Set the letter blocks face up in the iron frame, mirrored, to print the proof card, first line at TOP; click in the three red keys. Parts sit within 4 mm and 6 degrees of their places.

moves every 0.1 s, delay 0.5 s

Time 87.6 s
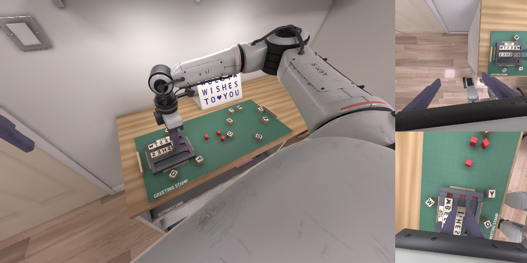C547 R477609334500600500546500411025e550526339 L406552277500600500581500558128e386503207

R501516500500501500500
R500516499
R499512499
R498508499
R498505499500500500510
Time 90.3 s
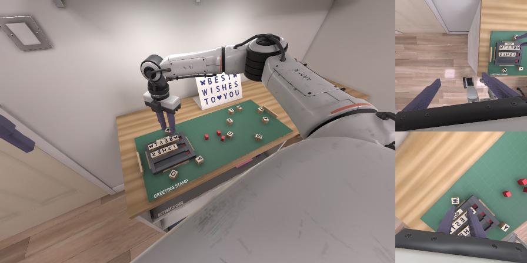C547 R466609354500600499594500466036e538531338 L406552277500600500581500558128e386503207

hold
hold
hold
R500500500
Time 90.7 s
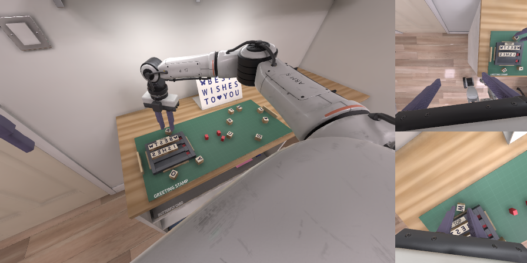C547 R465613357500600500597500477036e536534338 L406552277500600500581500558128e386503207

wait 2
R500506500501499500500
R499511500
R498509500
R497504501
R497504500
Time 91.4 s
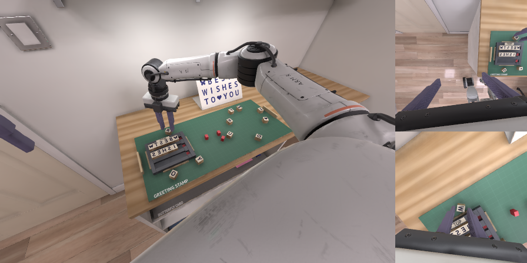C547 R465613358500600500597500478036e536534338 L406552277500600500581500558128e386503207

R499505500500500500485
hold
R500501500
hold
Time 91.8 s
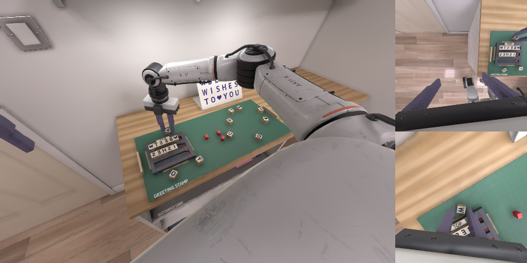C547 R464616358500600500598500478036e535535337 L406552277500600500581500558128e386503207

R500497500
R500479500e501486500
R501462500500497500500
R504471495500485500500
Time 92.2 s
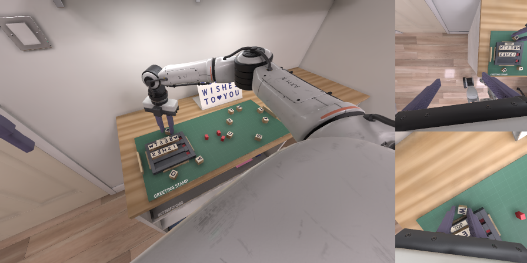C547 R464618358500600500598500478025e535536337 L406552277500600500581500558128e386503207

R508491490499471499500
R511500487499460499500
R513501484500454500500
R514500483500451500500
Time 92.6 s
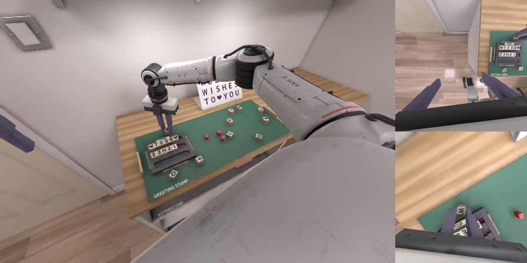C547 R464612358500600501598500479025e536531337 L406552277500600500581500558128e386503207

R514500483499450500500
R514500483499450500500
R514500483500451499500
R514500484500451499500e514496500
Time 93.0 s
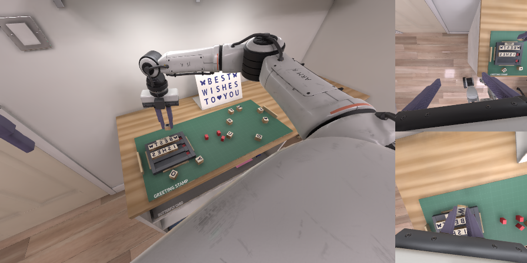C547 R467607353500600500596500527025e542530338 L406552277500600500581500558128e386503207

R513500484499451500500
R513500485499454500500
R512501486499458499500
R508504489500468499500
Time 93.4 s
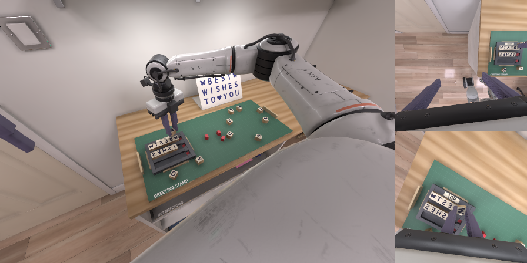C547 R474607346500600500550500586025e549531339 L406552277500600500581500558128e386503207

R505506493500480500500
R503505497499490500500
hold
R500500500500500500500
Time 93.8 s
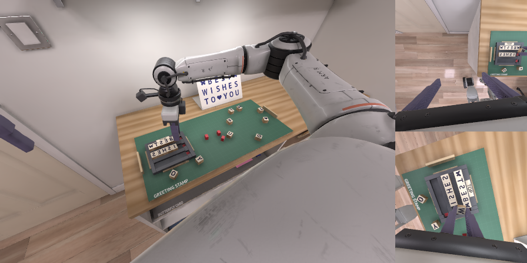C547 R479607339500600500481500598025e555530339 L406552277500600500581500558128e386503207

hold
R500500500
hold
hold
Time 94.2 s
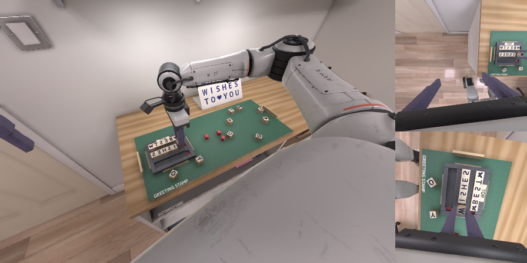C547 R482609336500600500455500589025e556531339 L406552277500600500581500558128e386503207

R500508500
R499515500
R498515499
R498511499
R499508499
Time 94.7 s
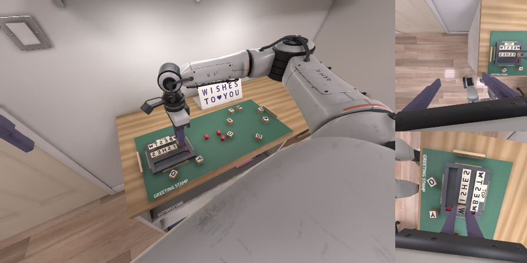C547 R482609336500600500455500589025e556531339 L406552277500600500581500558128e386503207

R499506500500500500510
R499503500500500500507
hold
hold
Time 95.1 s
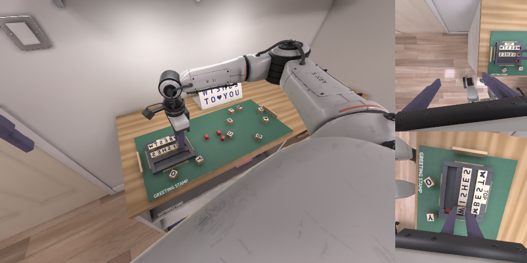C547 R481614336500600500455500589025e555534339 L406552277500600500581500558128e386503207

hold
hold
hold
hold
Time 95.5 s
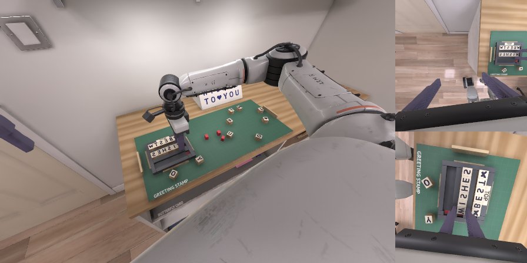C547 R481616336500600500455500589034e554535339 L406552277500600500581500558128e386503207

R500485500
R503472501500501500504
R516479504500508500500
R532494508500517500500e532493496
R544500513500524500500
R550500514500528500500
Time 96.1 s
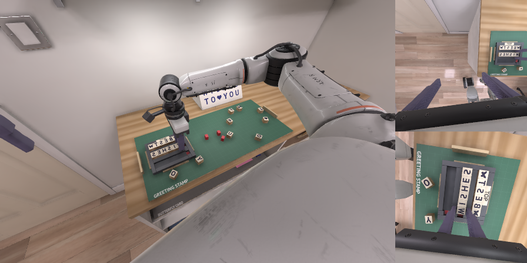C547 R481614336500600500455500589032e555534339 L406552277500600500581500558128e386503207

R553500515500529500500
R554500515500529499500
R554500514499529499500
R553500514500528499500
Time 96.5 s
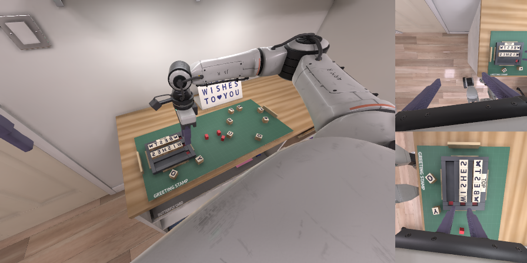C547 R493607339500600500477500597036e568530337 L406551277500600500581500558128e386502207

R550500514500527499500e537503476
R545502513500524500500
R533510509500518500500
R522516506500512499500
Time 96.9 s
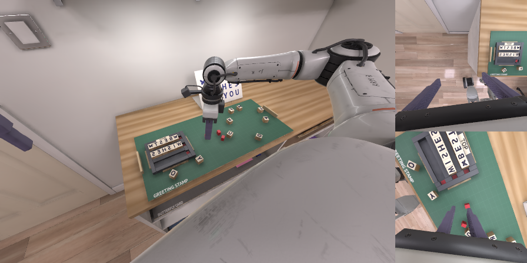C547 R517607346499600500522500598036e590532329 L406551277500600500581500558128e386502207

R510511504
R503504501500501499500
hold
R500500500500500500500
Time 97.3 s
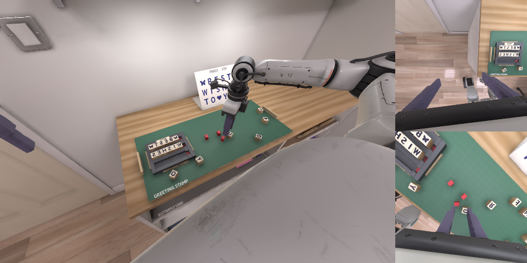C547 R536610351499600500555501584036e604535319 L406552277500600500581500558128e385503207

hold
hold
R500507500
R500514500
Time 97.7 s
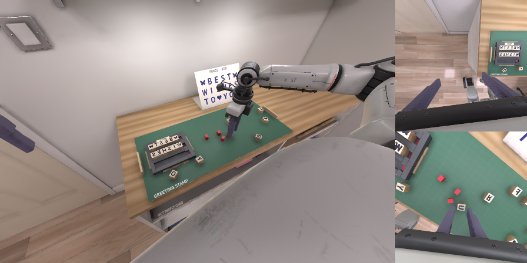C547 R539613352500600500559500581036e605536318 L406552277500600500581500558128e386503207

R500512500
R500506500500500500485
R499502500
hold
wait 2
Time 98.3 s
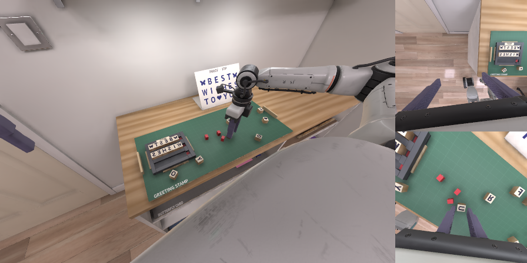C547 R539617352500600500559500581036e605536319 L406552277500600500581500558128e386503207

hold
R500497500
R500479500500500500496
R497463499500499500500
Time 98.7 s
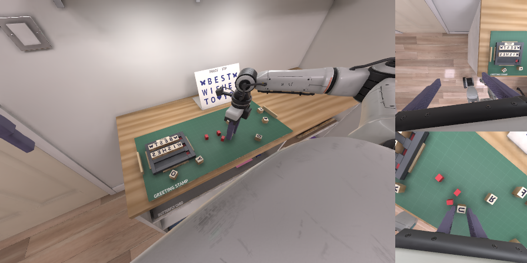C547 R539618352500600500559500581030e605537319 L406552277500600500581500558128e386503207

R483472491500493500500
R466491483500486499500
R452500477500480499500e468492525
R444501473499477500500e460491528
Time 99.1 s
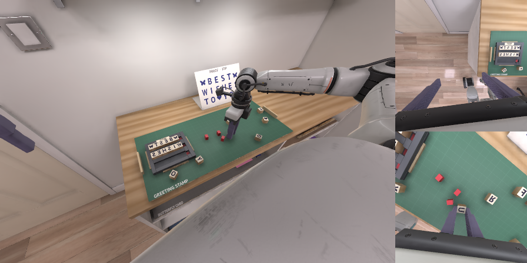C547 R539616352500600500559500581025e605536318 L406552277500600500581500558128e386503207

R442500471499476501500e453492527
R442500471500476501500e450493524
R442500471500476501500e443495521
R441500471499476501500e441495516
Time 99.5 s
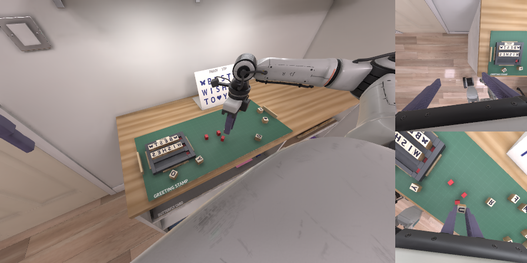C547 R528607347501600501546499589025e597534325 L406552277500600500581500558128e386503207

R441500471499476501500
R443500472500476501500
R446499473500478501500
R452500476500480501500
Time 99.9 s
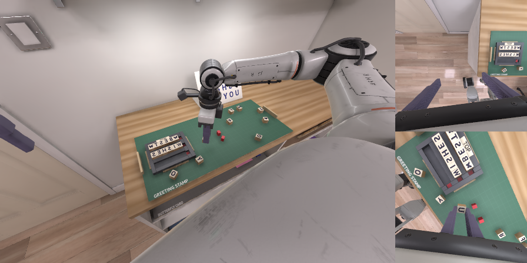C547 R503607334501600501511499599025e574530336 L406552277500600500581500558128e386502207

R464504483500485501500
R476506490500490501500
R488504495
R497502499500499501500
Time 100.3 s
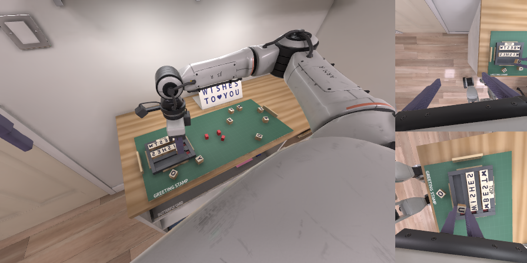C547 R477606321501600500474500597025e546529339 L406551277500600500581500558128e386502207

hold
hold
R500500500
hold
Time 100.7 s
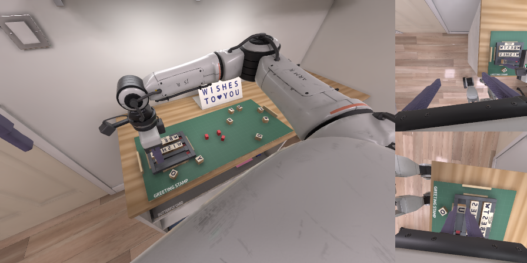C547 R463608314501600500455500589025e534530337 L406551277500600500581500558128e386502207

hold
R500508500
R500516500
R499516499
R498511499
R498508499
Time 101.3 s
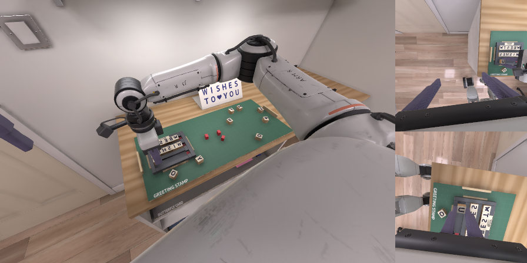C547 R463608314500600500455500589025e534530337 L406551277500600500581500558128e386502207

R498505500500500500510
R499502500500500500507
hold
hold
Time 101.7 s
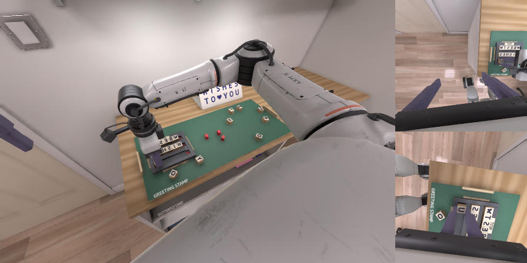C547 R463614314500600500455500589025e533534337 L406551277500600500581500558128e386502207

hold
hold
hold
hold
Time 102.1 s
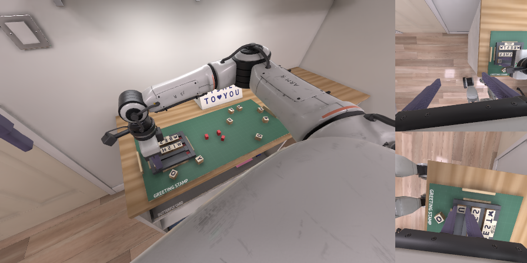C547 R462615314500600500455500589025e532534337 L406551277500600500581500558128e386502207

R500485500
R502472499500502500504
R508479495500512500500
R515494490500523500500e510493502
R521500487500532499500e511495502
R524501485500537499500e516495503
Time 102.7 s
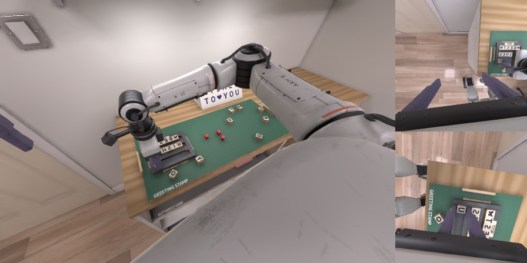C547 R462615314500600500455500589032e533533337 L406551277500600500581500558128e386502207

R523501485500537500500
R521501487500534500500
R517508490500526500500
R511515493499517499500
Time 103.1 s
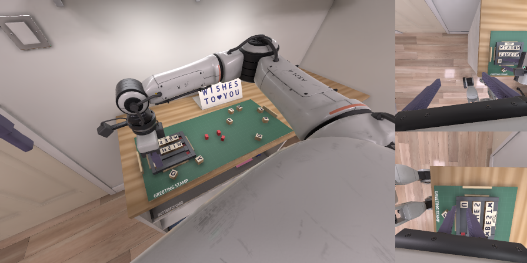C547 R467608311500600500478500598036e537530338 L406552277500600500581500558128e386503207

R505512497499508499500
R501505499500502500500
hold
R500500500500500500500
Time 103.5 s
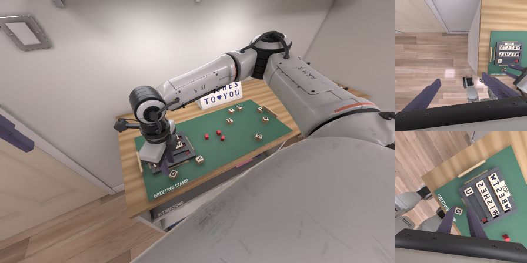C547 R476609305499600501531500595036e543530339 L406552277500600500581500558128e386503207

hold
hold
R500507500
R500514500
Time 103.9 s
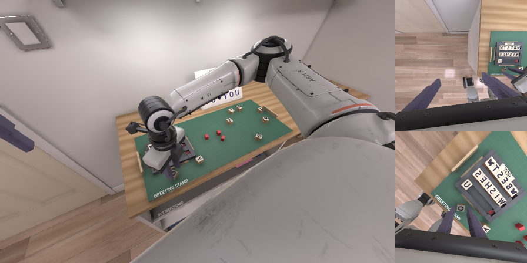C547 R478613304500600500541500591036e543531339 L406552277500600500581500558128e386503207

R500512500
R499506500500500500485
hold
hold
R500500500
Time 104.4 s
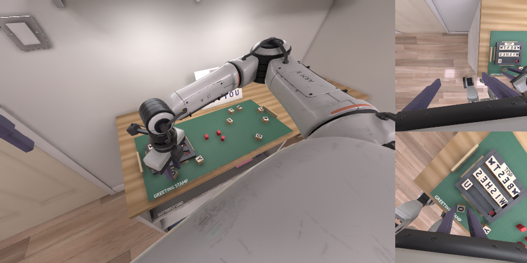C547 R478616304500600500541500591036e543533339 L406552277500600500581500558128e386503207

R500497500
R500479500
R499463501500498500500
R495472506500488500500
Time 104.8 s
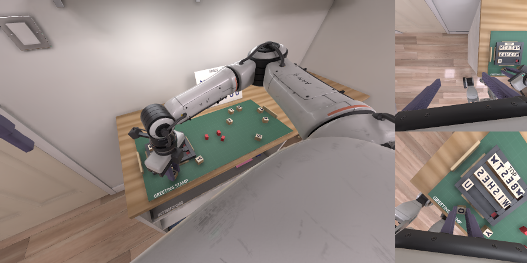C547 R478618304500600500541500591025e543534339 L406552277500600500581500558128e386503207

R490491512500476499500e495494499
R485500516500468499500e491499499
R483501519500463500500e492500499
R484500519500463501500
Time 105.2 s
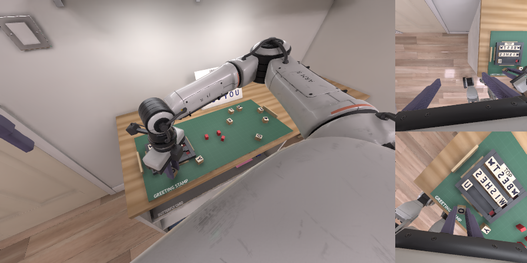C547 R478609304500600500540500592025e544530339 L406552277500600500581500558128e386503207

R485500517500466501500
R489504512500475500500
R493506508500484500500
R496504504501491501500
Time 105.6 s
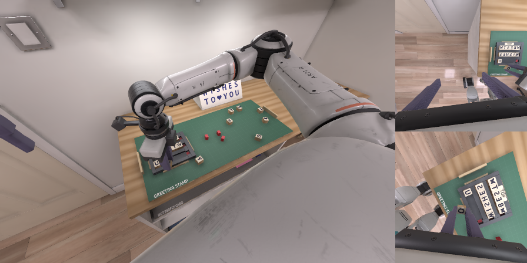C547 R472607311501600500495500600025e541529338 L406552277500600500581500558128e386503207

R499502501
hold
hold
hold
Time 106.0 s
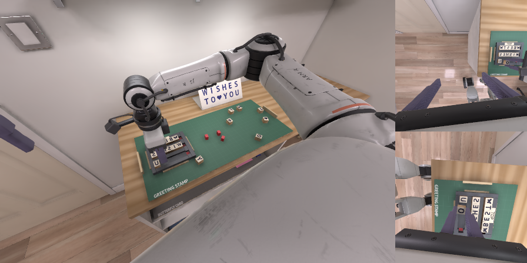C547 R467608316501600500457501590025e538530338 L406552277500600500581500558128e386503207

R500508500
R500515500
R499515500
R498512499
R498508499
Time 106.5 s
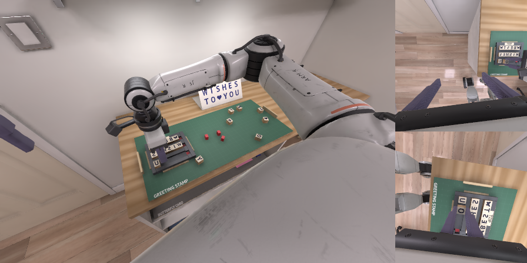C547 R467609316500600500455500589025e538530338 L406552277500600500581500558128e386503207

R498505499500500500510
R499502500500500500507
R500501500
hold
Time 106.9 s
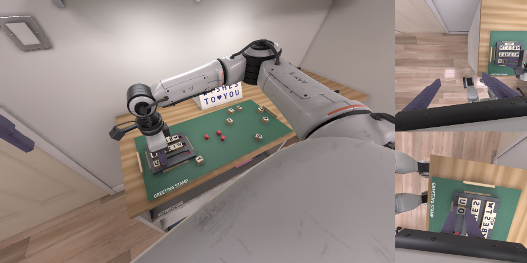C547 R467614316500600500455500589025e537534338 L406552277500600500581500558128e386503207

hold
hold
hold
hold
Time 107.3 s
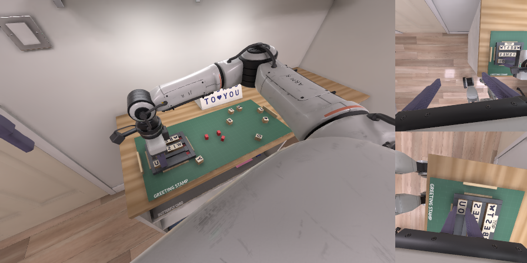C547 R466616316500600500455500589034e537534338 L406552277500600500581500558128e386503207

hold
R500485500
R502472500500502500504
R512479501500514500500
R525494502499528499500
R534500503499538500500
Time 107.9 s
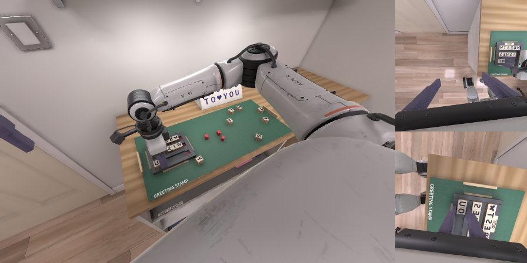C547 R466616316500600500455500589032e537534338 L406552277500600500581500558128e386503207

R540500503500544500500e540496502
R542500503500547499500e541496500
R541500503500547499500e539497497
R539501503500544499500
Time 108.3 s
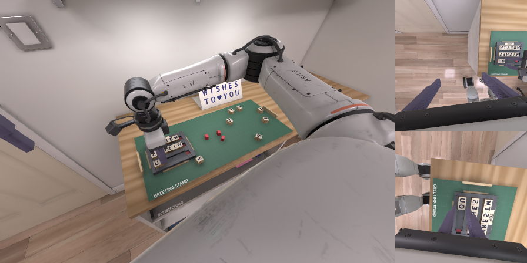C547 R470608316500600500469500595032e543531339 L406552277500600500581500558128e386503207

R535501502500540500500
R526508502500530499500
R517515501499519499500
R508512501500509499500
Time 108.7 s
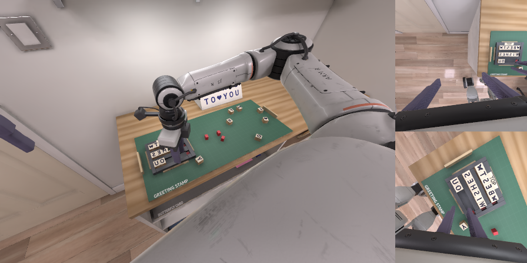C547 R487609318500600500535500594036e561530339 L406552277500600500581500558128e385503207

R503505500500503499500
hold
R500500500500500500500
hold
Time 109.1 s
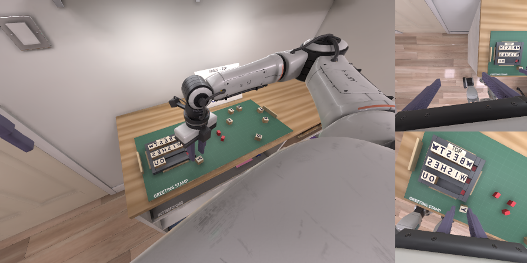C547 R501611319500600500578500563036e573532336 L406552277500600500581500558128e385503207

hold
R499507500
R499514500500499500500
R500512500
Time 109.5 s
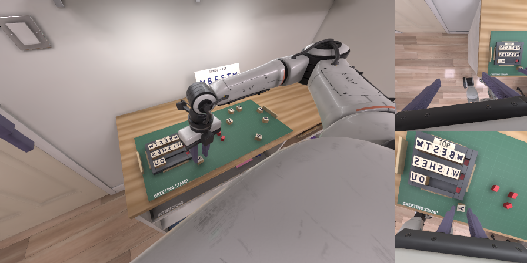C547 R502613319500600500581500558036e574532336 L406552277500600500581500558128e386503207

R500507500500500500485
R500503500
hold
hold
hold
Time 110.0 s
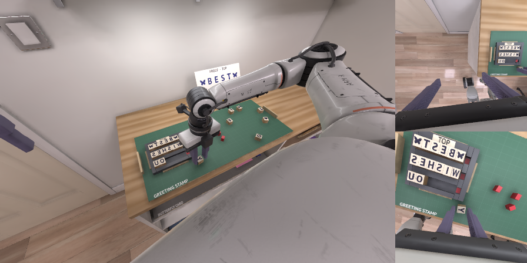C547 R502617319500600500581500559036e573534336 L406552277500600500581500558128e386503207

hold
R500496500500500500496
R500478500
R498463500500497500500
